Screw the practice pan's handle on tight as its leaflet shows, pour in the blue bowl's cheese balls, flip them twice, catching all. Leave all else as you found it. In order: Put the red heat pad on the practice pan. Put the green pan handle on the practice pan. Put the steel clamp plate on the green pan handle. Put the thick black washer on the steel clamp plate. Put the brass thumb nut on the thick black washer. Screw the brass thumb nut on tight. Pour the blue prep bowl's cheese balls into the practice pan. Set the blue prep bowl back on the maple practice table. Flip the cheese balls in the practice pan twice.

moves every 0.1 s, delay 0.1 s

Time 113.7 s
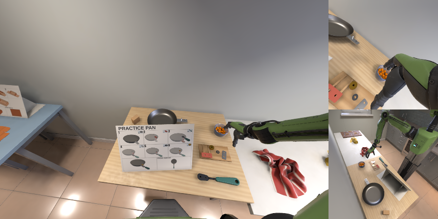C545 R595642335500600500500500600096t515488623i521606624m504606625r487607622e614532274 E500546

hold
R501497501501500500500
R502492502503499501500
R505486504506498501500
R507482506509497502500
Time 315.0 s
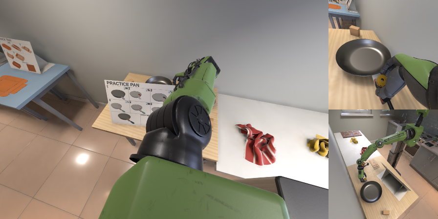C555 R524656416492598482432508573043t515518625i524576626m506576625r490540565e540569348 E426556

R495499497518455485500r500500501
R497499496519452488500
R498500495519451492500
R500500495520452496500
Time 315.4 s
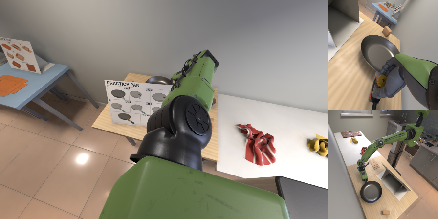C555 R523656415511599508403508524043t515518625i524576626m506576625r490540566e538566350 E426556

R502500495520455500500
R503500496520461502500
R502501497515473503500
R501500498507487502500
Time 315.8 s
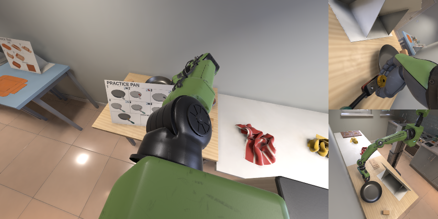C555 R524656415497593536404508472043t515518625i524576626m506576625r490540566e540569348 E426556

R500500499
hold
hold
Rt500506500i500494500m500496501
R500500500500500500500
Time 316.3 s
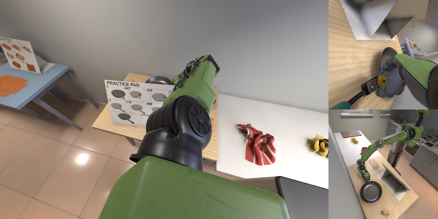C555 R524656415495592538405508469043t515518625i524576626m506576625r490540566e541570348 E426556

Rt500506500i500494500m500495500
Rt500505500i500494500m500494500
Rt500502500i500494500m500494500
Rt500500499i500494500m500495500
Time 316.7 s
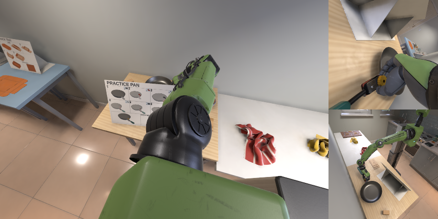C555 R524656415495592538405508469030t515524625i524568626m506569626r490540566e540570348 E426556

Ri500494500m500494500
Ri499493500m500499500
Rt500506499i499498499m500498499
Rt500511498i499498498m500498498r500500498
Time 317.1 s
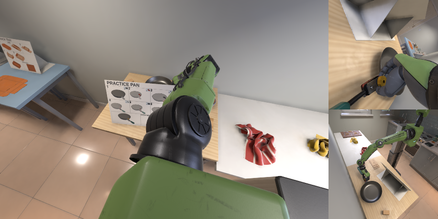C555 R524656415495592538405508469027t515522624i524563626m506565626r490540566e541570348 E426556

Rt501515497i499497498m500495498r500500497
R500499500i499495498m500495498
Rt501512498i499494498r500500497
Ri499493498r500500497
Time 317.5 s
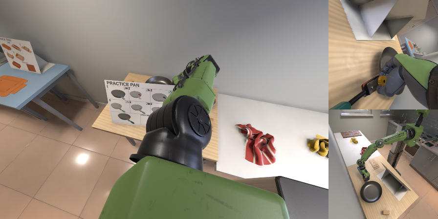C555 R524656415495592538405508469025t515525624i524564625m506565625r490540563e540570348 E426556

R499499500497505499500
R499499501492513498500r500500497
R498499503487524497500
R498498504484533498500m500494498r500501497
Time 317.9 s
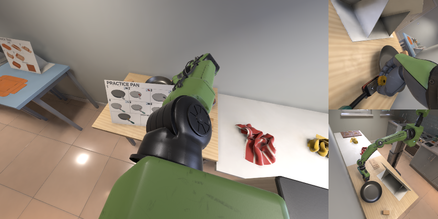C555 R524656415504596528401508486025t515525624i524564625m506566625r490540559e539568349 E426556

R499498504483538500500
R501499504483540502500
R502499504484541504500r499501498
R503499503484541507500t502510498i499494499m500495499
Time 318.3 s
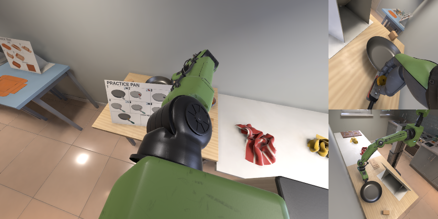C555 R524656416509600499408509539025t514525624i524564625m506565625r490542557e538566350 E426556

R504500502485540510500t502511497m500495498
R505501502485539513500i499493498m500494498r500501499
R505501502486536515500
R505501501488530517500t503510498
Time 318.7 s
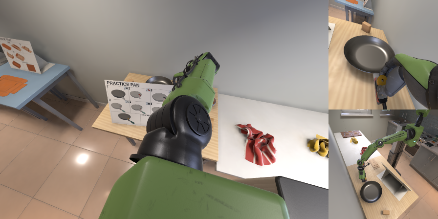C555 R524656416485597479441509580024t514525624i525564626m507565625r490543556e541569348 E426556

R503501500492520513500t503511498
R502500500496510507500t503510498i498494498
Rt502509498m499496499
Rt502508498i499495498m499497499
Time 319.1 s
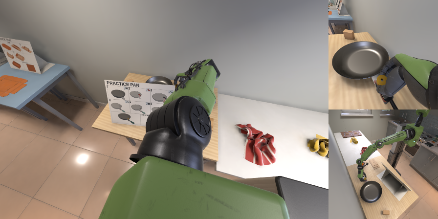C555 R524656416469592476456509589024t516525624i524565626m506565625r490543555e542573346 E426556

hold
Rt501504500i500497500m500499500
Rt500500501i499500500m501500500
Rt500499500i499501500m501502500
Rt500497500i500503500m500503500
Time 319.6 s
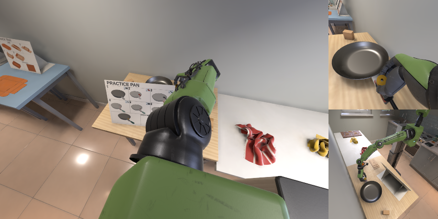C555 R525656416470592476455509589027t515524625i524566626m506566625r490543555e542573346 E426556

Rt500496499i500504500m500504500
Rt500493500i500510500m500509500r500499503
Rt500496500i500508500r500498506
Rr500497507
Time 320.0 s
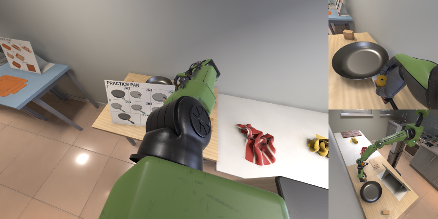C555 R525656416470592476455509589042t515518624i524575626m506575625r490541560e542573346 E426556

Rr500498506
Rr500500505
R498500499503493496500r500500503
R497499499507482488500
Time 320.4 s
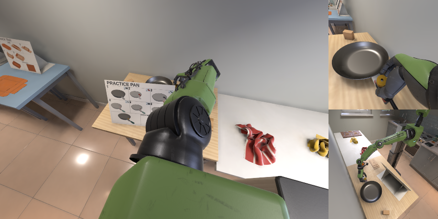C555 R524656416475594477450508586043t515518624i524576626m506576625r490540565e542573347 E426556

R495498498512470483500
R495499497515461483500
R496500496517455485500
R497499495518452488500
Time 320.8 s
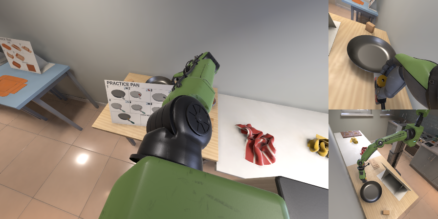C555 R524656416504600491417508555043t515518624i524576626m506576625r490540566e539567350 E426556

R499500495519451492500
R500500495521452496500
R502500495521455500500
R502500496520461502500
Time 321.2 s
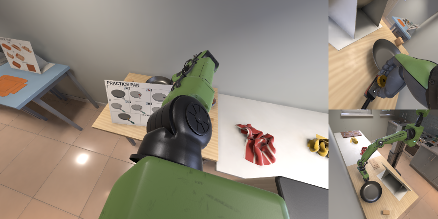C555 R524656415506597525401508492043t515518624i524576626m506576625r490540566e539567349 E426556

R502500497515473503500
R501500498507487502500
R500500499
hold
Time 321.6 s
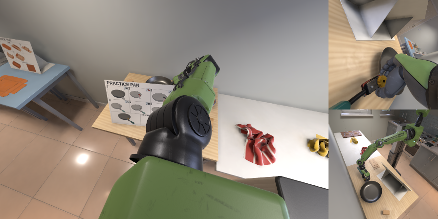C555 R524656415495593538405508469043t515518624i524576626m506576625r490540566e540570348 E426556

hold
hold
Rt500504500i500495500m500496500
Rt500505500i500494500m500495500
Rt500505500i500493500
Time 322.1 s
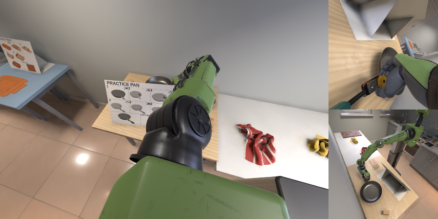C555 R524656415496593537405508470035t515521624i524571626m506572625r490540566e541570348 E426556

Rt500505500i500493500m500495500
Ri500493500m500495500
Rt500501500i500493500m500495500
Rt500499500i500493500m500495500
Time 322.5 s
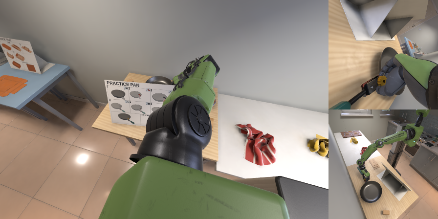C555 R524656415496593537405508470027t515523625i524565626m506567625r490540566e540570348 E426556

Ri499498499m500495500
Rt500502500i499496499m500499500
Rt500508498i499496498m500499499
Rt501513497i499493498m500498498r500500497
Rt501514497i499492498m500496498
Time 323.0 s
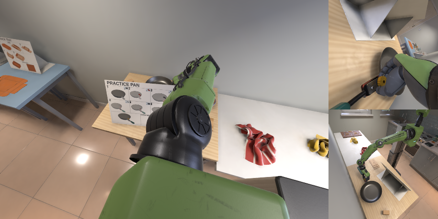C555 R524656415496593537405508470025t515523624i524563626m506565625r490540566e541570348 E426556

Rm500495498
Rr500500497
R499499500499501500500t501508498i498493498m500497499
R499499501495509498500r500500497
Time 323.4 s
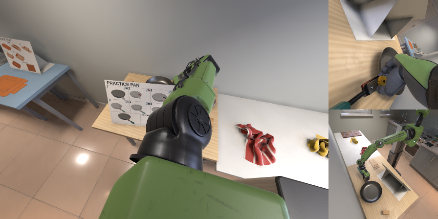C555 R524656415496593536405507471025t515524624i524563626m506565625r490540561e540570348 E426556

R498499502490518497500r500501497
R498499503485528497500t501509498
R499498504483536499500t502511498m500496499r500501498
R500499505483540501500t503512498i498492498r500501498
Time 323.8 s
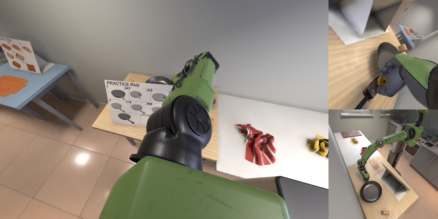C555 R524656415509598517400508505025t514524624i524563626m506565625r490541558e539567350 E426556

R501499504484541503500t504513498
R502499503484541506500t503510498r500501499
R503499503484541508500t503508498i499493498m500497499r500501499
R504500503485540511500t502509498i499492497
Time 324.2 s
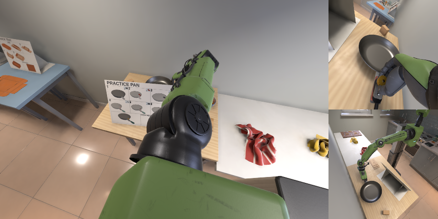C555 R524656415503599489418509557025t515524624i524564626m506565625r490542556e539566349 E426556

R505500502486538514500t502511498i499491497m499496499
R505500501488533516500t502512497i498491497
R505501501490526516500t502511498i498492498
R503501500494515510500t502510498
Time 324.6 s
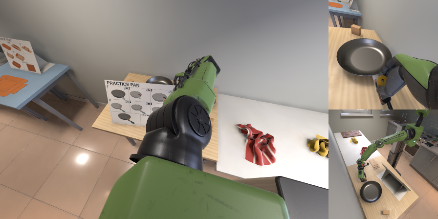C555 R525656416471593476454508588024t515525624i524563626m506565625r490543556e542572347 E426556

Rt502508499i498493498m500497500
hold
R500499499500500500500
hold
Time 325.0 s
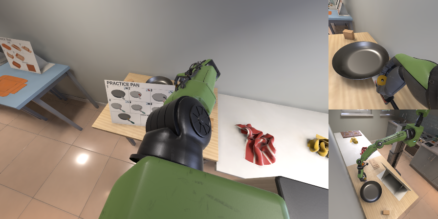C555 R525656416470592476455509589024t515524625i524564626m506565625r490543556e542573346 E426556

Rt501506498i499494498m500498499
Rt500502500i500498500m500499500
Rt500499500i500501500m500501500
Rt500498500i500502500m500502500
Rt500497500i499503500m500504500
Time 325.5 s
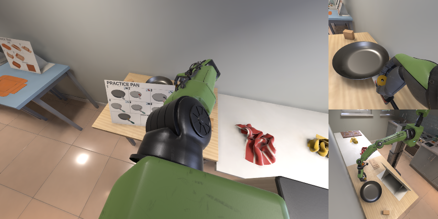C555 R525656416470592476455509589027t515523625i524565627m505566625r490543556e542573346 E426556

Rt500495500i499504500m500504500
Rt500493500i499512499m500509500r500498504
Rt500496500i500510499r500497506
R500500500t500499500i500506499m501505500r500498508
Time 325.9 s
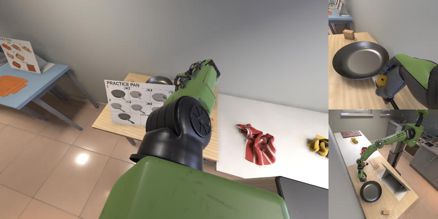C555 R525656416470592476455509589044t515517625i523576626m506575625r490540560e542573346 E426556

hold
R500499500501498499500r500500504
R498499499505488493500
R496498499510476486500
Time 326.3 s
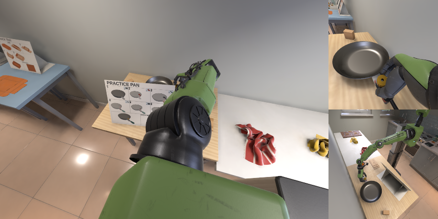C555 R525656416475594477450508586043t515518625i523576625m506575625r490540565e542572347 E426556

R495498498514465482500
R495499497517458482500
R496500496518454486500
R498500495519452490500
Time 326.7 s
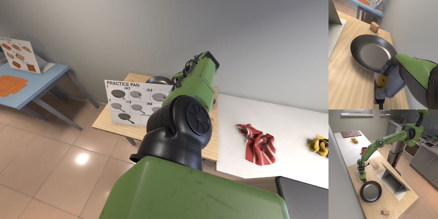C555 R524656416507600495413508548043t515518625i523576625m506575625r490540565e539566350 E426556

R500500495520451495500
R501500495521452498500
R502500495520458501500
R502500496518466502500
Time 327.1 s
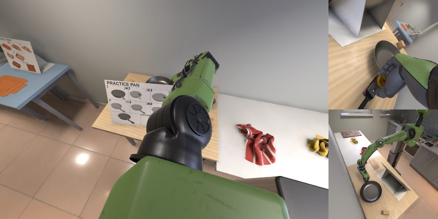C555 R524656415503596529401508486043t515518625i523576625m506575625r490540565e540568349 E426556

R501500497511480502500
R501500499
R500500499501499500500
R500500500500500500500
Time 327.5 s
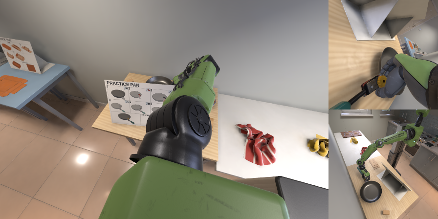C555 R524656415496592538405508469043t515518625i523576625m506575625r490540565e541570348 E426556

hold
Rt500505500i500496500m500496500
Rt500506500i500495500m500495500
Ri500495500m500495500
Rt500505500i500495500m500495500
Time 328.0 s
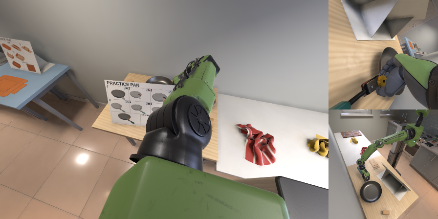C555 R524656415496592538405508469033t515523625i523572625m506571625r490540565e541570348 E426556

Rt500505500i500495500m500495500
Rt500500499i500495500m500495500
Ri500495500m500495500
Ri500494500m500499500
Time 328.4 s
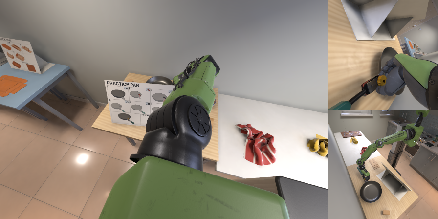C555 R524656415496592538405508469028t515523624i523567626m506566626r490540565e541570348 E426556

Ri500494500
Ri500499499m500498499
R501500500t500506500i500498499m500496499
Rt501509499i499496499m500495499r500500497
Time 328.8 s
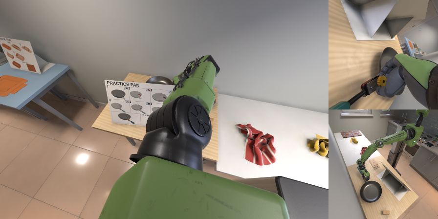C555 R524656415496592538405508469027t515523624i524565626m507565625r490540565e541570348 E426556

Ri499495499
Rt500508498i499494498m499494498
R500500500499501500500r500500497
R500500501495509499500t500509498
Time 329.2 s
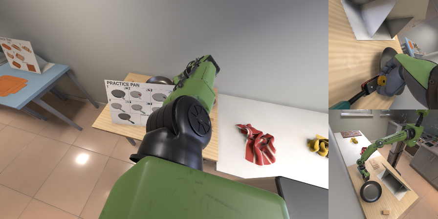C555 R524656415496593537405508471025t515524624i524564625m506564625r490540561e541570348 E426556

R499499502489518497500r500500497
R499498503485529497500t501509498r500501497
R499499504483536499500t502510498
R500499504483540501500t503511498i499493499m500493498r500501498
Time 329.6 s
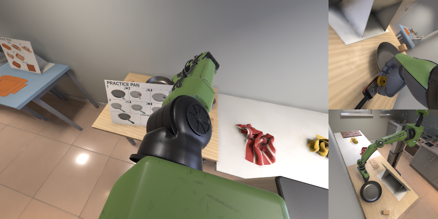C555 R525656415510599514401508512025t514524624i524564625m506565625r490541558e539567349 E426556

R501499504483541503500t502512498r500501498
R503499503484541506500i499493498
R504500503485540509500r500501499
R505500502485540512500r500502499
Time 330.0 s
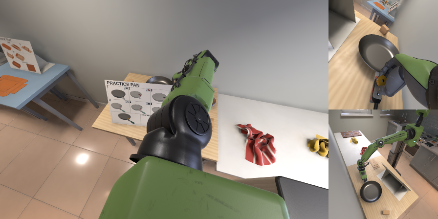C555 R525656416500599487422508562025t515524624i524564626m506564626r490542556e539567349 E426556

R504500502485538514500
R505501501487533516500
R504501501490526516500
R503501500494515510500
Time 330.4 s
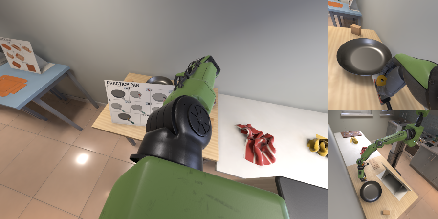C555 R525656416471593476454508588024t514524624i524564625m506564625r490544556e542572347 E426556

hold
hold
R500500500500500500500
Rt502509498i499495498m500496498
Rt501503500i500498500m500499500
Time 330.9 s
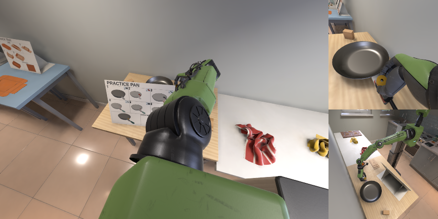C555 R525656416470592476455509589024t515524624i524564625m506563625r490544556e542573346 E426556

Rt500499500i500501500m500501500
Rt500498500i500502500m500502500
Rt500497500i500503500m500503500
Rt500496500i500504500m500504500
Rt500493500i500510500m500511500r500498504
Rt500497500m500509500r500497506
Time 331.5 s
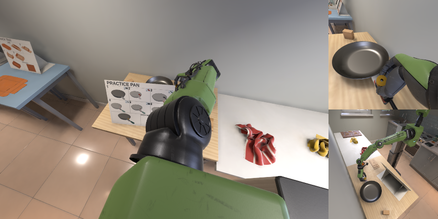C555 R525656416470592476455509589033t515520625i524568626m506568625r490544556e542573346 E426556

Rr500498507
Rr500499506
R499500500501498499500i499500500
R498499499505488493500r500499503
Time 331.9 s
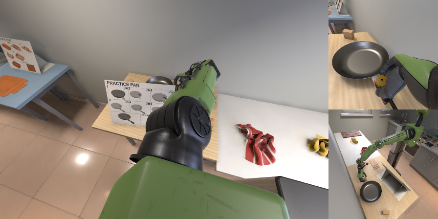C555 R525656416470592476455508589043t515518624i524576626m506576625r490541564e542573346 E426556

R496498498509476486500
R495498497514465482500
R495499496517457483500
R496499496518453487500
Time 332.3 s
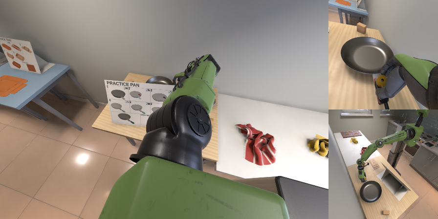C555 R525656415497599485427508567043t515518624i523576626m506576625r490540566e540567349 E426556

R498500495519452490500
R500500495520452494500
R501500495521453498500
R502500495520458501500
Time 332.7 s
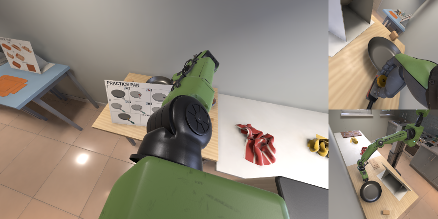C555 R525656415507598521400508500043t515518624i523576626m506576625r490540566e539567349 E426556

R502500496518466502500
R501500497511480502500
hold
hold
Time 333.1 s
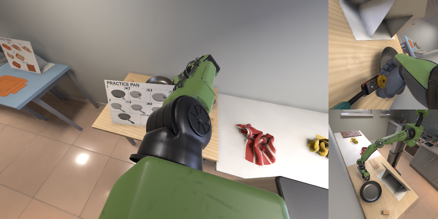C555 R525656414495593538405508469043t515518624i523576626m506576625r490540566e541570348 E426556

R500500500500500500500
hold
hold
Rt500505500i500495500m500495500
hold
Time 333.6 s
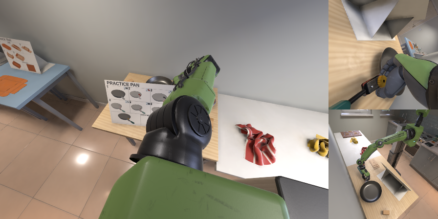C555 R525656415496593538405508469041t515519625i523575626m506575625r490540566e541570348 E426556

Rt500505500i500495500m500495500
Rt500505500i500494500m500495500
Rt500505500i500495500m500495500
Rt500505500i500494500m501495500
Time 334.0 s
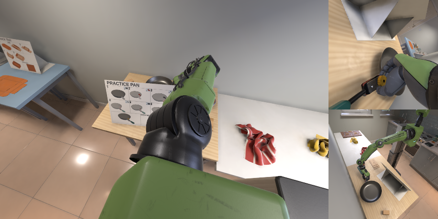C555 R525656415496593538405508469028t515524625i523568626m506568626r490540566e541570348 E426556

Rt500499500i500494500m501495500
Ri500499500m500497500
Rt501507499i500498499m500498499
R500500500t501513497i500497498m500497498r500501498
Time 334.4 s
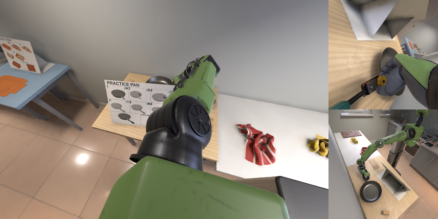C555 R525656415496593538405508469027t515523625i524566626m506565626r490540566e541570348 E426556

Rt501516496i499495498m500496497r500500497
hold
R499499500499501500500t501513497i499494499m499495498r500500497
R498499501495509499500t501512497r500500497
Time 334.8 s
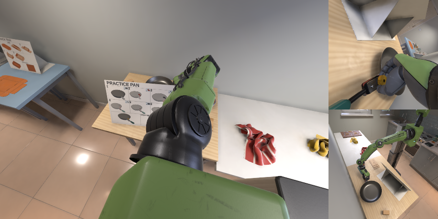C555 R525656414496593537405508470024t515526624i524566625m506566625r490540563e541570348 E426556

R498499502490519497500
R498499503485529497500r500501497
R498498504483536499500
R499499505483539501500
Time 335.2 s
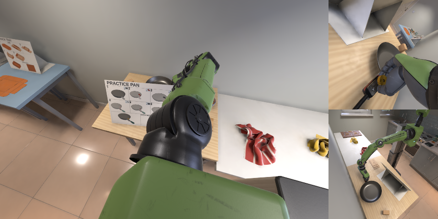C555 R525656415510599514401508512024t514526624i524566626m506565625r490541559e539567349 E426556

R500499505483541503500t502512497r500501497
R501499504484541506500
R502499504485541509500
R503500503485540512500r500501499
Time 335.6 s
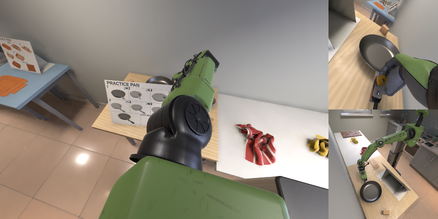C555 R525656415500599487423508563024t515526624i524566626m506565624r490542556e539567349 E426556

R504500503486538514500
R504501502487532516500
R504501501490526515500
R502501500494515510500
